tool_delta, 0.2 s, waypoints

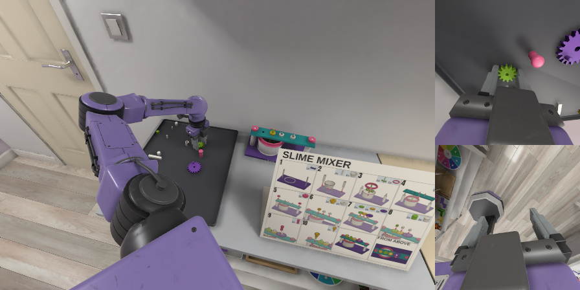R 451 407 -242, 0 100 0, 53 0 -85, 94. L -82 630 608, 0 100 0, -66 0 -75, 39. Base. Head 58 46. Camera 647, 0 72 69, 100 0 0

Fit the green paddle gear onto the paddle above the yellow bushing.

R500500499 L500500496500500500488 B500500500 E499500
